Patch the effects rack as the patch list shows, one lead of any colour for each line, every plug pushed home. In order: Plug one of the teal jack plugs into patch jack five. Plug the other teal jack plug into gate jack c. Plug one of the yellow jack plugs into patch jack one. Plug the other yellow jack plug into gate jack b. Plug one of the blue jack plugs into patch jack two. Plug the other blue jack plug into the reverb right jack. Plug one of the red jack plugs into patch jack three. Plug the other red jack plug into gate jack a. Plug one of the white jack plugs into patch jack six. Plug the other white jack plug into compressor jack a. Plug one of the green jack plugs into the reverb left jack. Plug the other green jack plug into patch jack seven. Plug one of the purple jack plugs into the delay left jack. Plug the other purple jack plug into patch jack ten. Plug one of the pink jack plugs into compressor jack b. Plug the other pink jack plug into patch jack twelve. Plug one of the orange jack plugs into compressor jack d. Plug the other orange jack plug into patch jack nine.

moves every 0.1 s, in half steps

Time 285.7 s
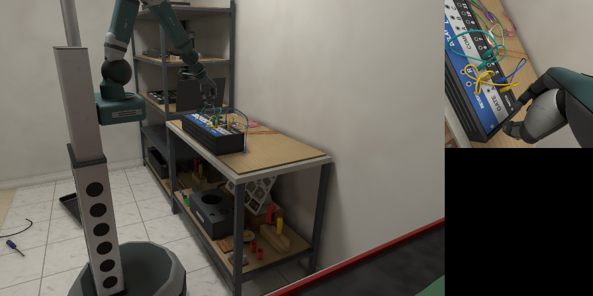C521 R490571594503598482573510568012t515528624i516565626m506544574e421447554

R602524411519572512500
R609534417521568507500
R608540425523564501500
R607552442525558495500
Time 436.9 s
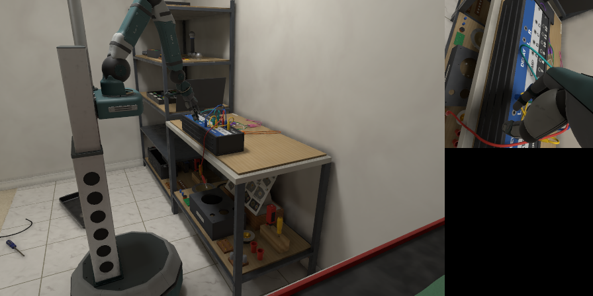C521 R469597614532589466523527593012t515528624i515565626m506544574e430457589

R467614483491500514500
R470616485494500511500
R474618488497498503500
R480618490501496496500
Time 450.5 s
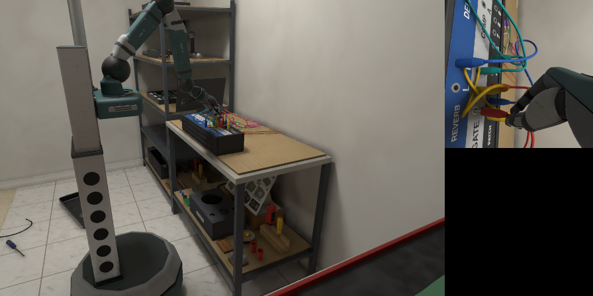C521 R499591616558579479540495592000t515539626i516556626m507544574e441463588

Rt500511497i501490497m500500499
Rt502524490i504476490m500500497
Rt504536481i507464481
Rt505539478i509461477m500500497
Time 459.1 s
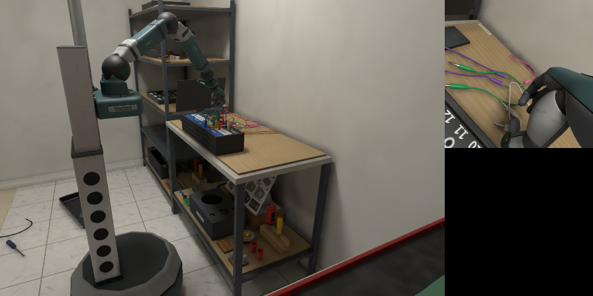C521 R499597688490599507578504562013t517526606i518564606m506544573e441483616

R582572530502508498500t500503500i500497500m500500501
R573574522502508498500t501509498i501494498m500500498
R568574517502506498500t500500501i499502501m500500501
R563572513500506498500m500500501
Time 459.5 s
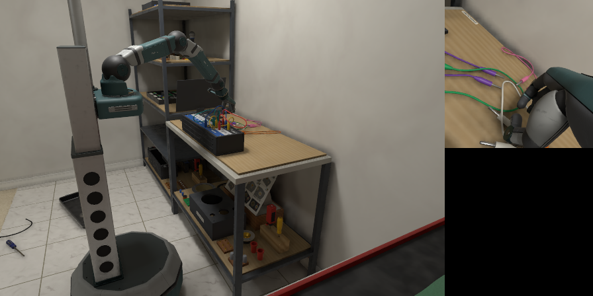C521 R514611694490599509581503558003t518533605i519559605m506543572e450504620

R555566512
R535544508
R516516501502502498500
hold
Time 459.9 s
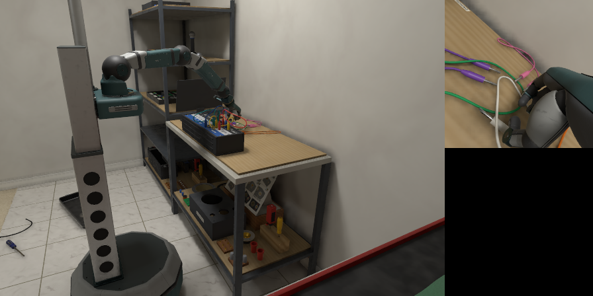C521 R521621696490599509583503556011t517529607i518565608m506543574e453517621

R500498498
R500506498t500501500
R501524494
R500542490
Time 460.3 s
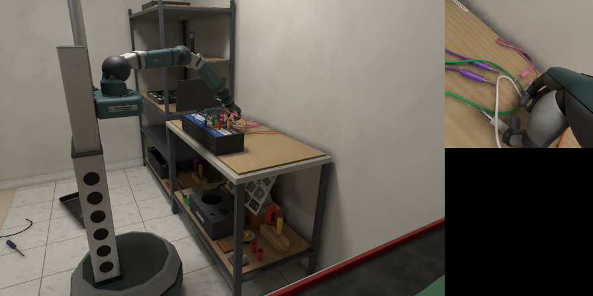C521 R521622695491599509583503556010t517529607i518565608m506543574e453518621

R500552490
R500550492500500500500
R499544494
R500538498
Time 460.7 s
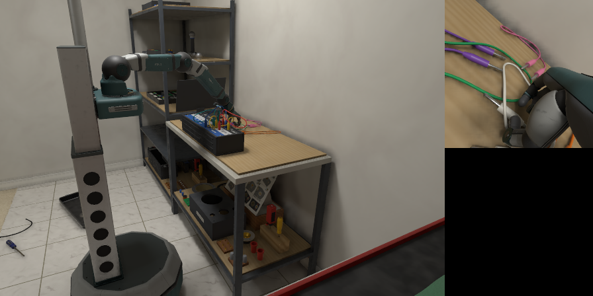C521 R521632694491599509583503556010t518529607i518565608m506543574e454526621

R500528498
R500518498
hold
Ri500499500
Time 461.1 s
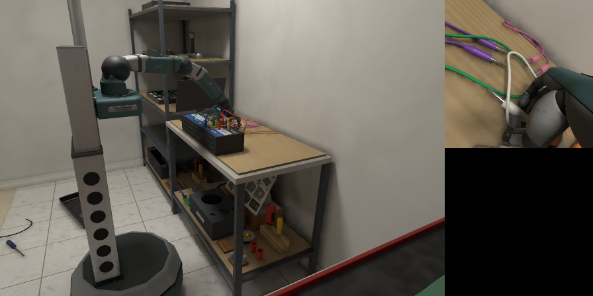C521 R521635694491599509583502556009t518530606i517565608m506543574e454529621

hold
R498508498
Rt499499501
Rt500504500i501495500
hold
Ri500497500
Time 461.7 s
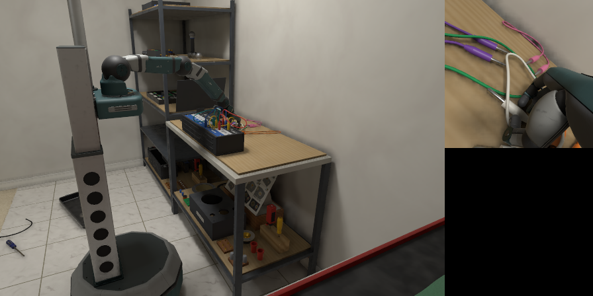C521 R521635694491599509583502556009t518530606i518564608m506543574e454529621

Rt500502500i500498499m500500499
Rt500504499i501497498m500500497
Rt500505499i501496498
Rm500500497
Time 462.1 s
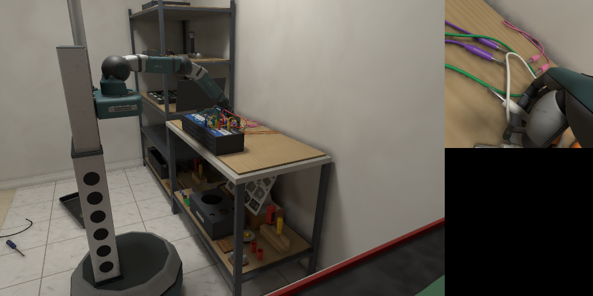C521 R521636693491599509583503556005t518532605i519560607m506543572e454529621

Rt500505499i500497499m500500497
Rm500500497
Rt500505499i500497499m500500497
Rm500500497
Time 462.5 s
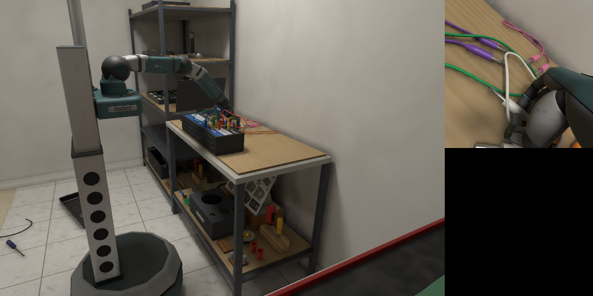C521 R521636693491599509583503556003t518533606i518559606m506544569e454529621

Rm500500497
Rt500505498m500500497
Rm500500497
hold
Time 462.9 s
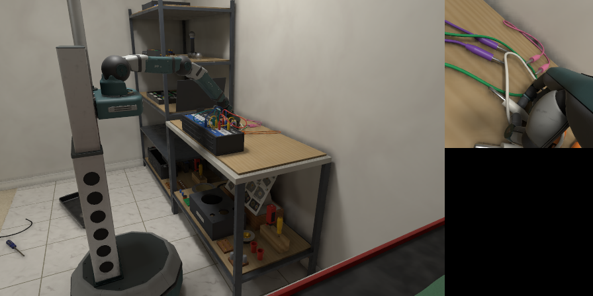C521 R521636693491599509583503556003t518533606i518559606m506544565e454529621

Rm500501498
R504502501t501507498i501495499
R504494501i501495498m500501499
R504484501
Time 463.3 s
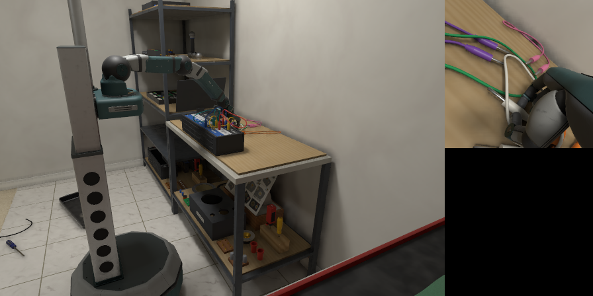C521 R521635694491599509583503556002t518535606i519559607m506545563e454529621

R502476498t500507497i501494497
R500470498
R502466500
R500472500
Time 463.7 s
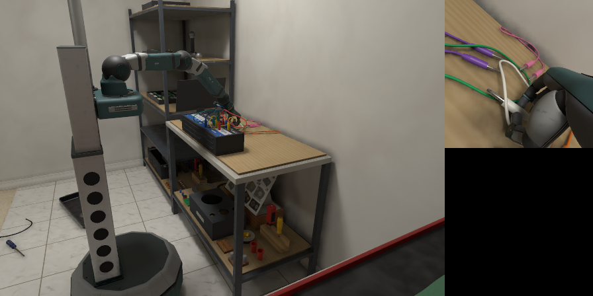C521 R521629693491599509583502556002t517535606i518559607m506545563e454523621

hold
hold
hold
hold
R491470502
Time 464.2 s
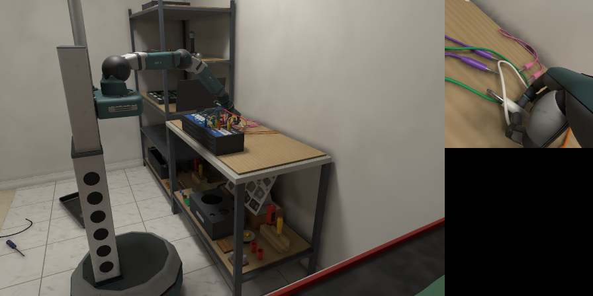C521 R521628693491599509583503556002t517535606i518559607m506545563e454522621

R483440504500498500500
R476418505
R471418504500496500500
R457420501498494500500
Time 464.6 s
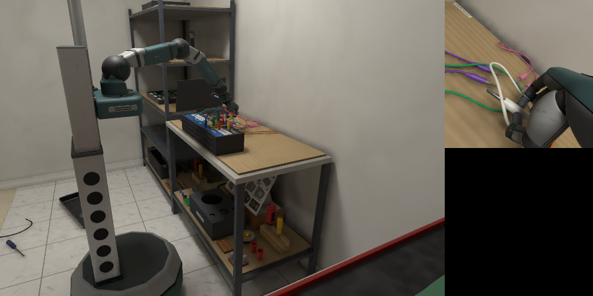C521 R518616694491599510582502557002t517535606i518559607m506545563e451507620

R439426497498490500500
R420440491498486498500
R407452484499484496500
R400464481497482495500
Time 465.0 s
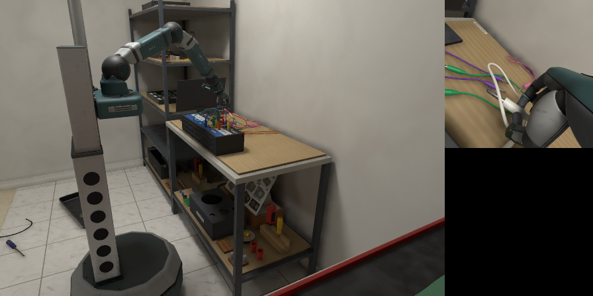C521 R502601692493599508577501564002t517535606i518559607m506545563e443489618

R396468480497482495500
R394474477497482495500
R393478473497480495500
R392486469497480495500
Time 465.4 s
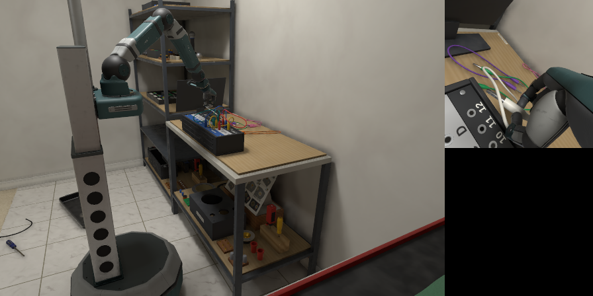C521 R481595687496600506567498574002t517535606i518559607m506545563e433475615

R391494464497480495500
R394504459497480495500
R395510455497480495500
R397514454499480496500
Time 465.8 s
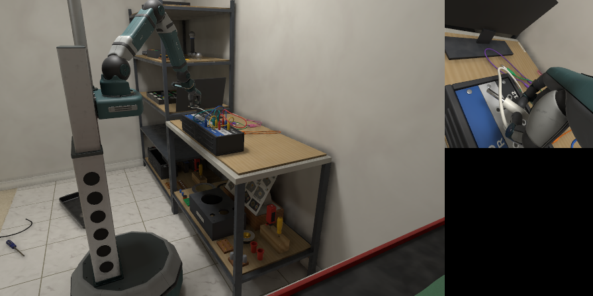C521 R460595678499600504556497583002t517535606i518559607m506545563e424467612

R399520454499480496500
R407536458498482498500
R416554462498484498500
R429572468498486500500
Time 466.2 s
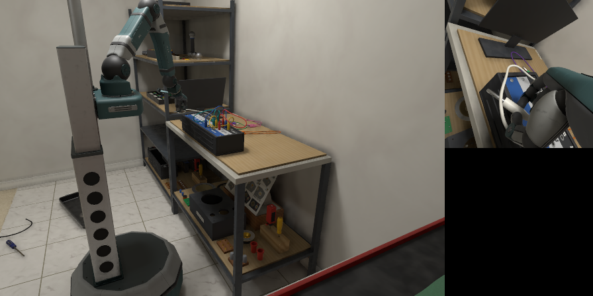C521 R442602669502600504545496589002t517535606i518559607m506545563e419467615

R440582475500488500500
R453588482500492500500
R463592484500494500500
R474592488500496500500
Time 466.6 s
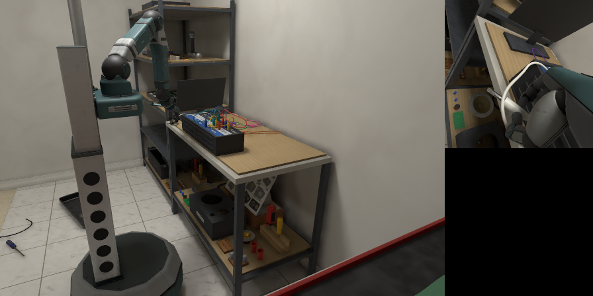C521 R432620664502600503539496592002t517535606i518559607m506545563e420481627

R483590492
R492586498
R498582500500500500500
R502578500
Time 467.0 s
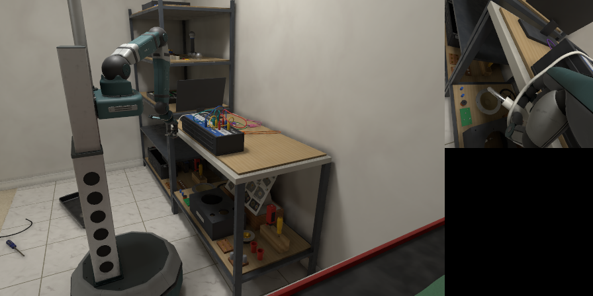C521 R430638663502600504538496593002t517535606i518559607m506545563e423498636

R504572501
R502546500
hold
R500500500
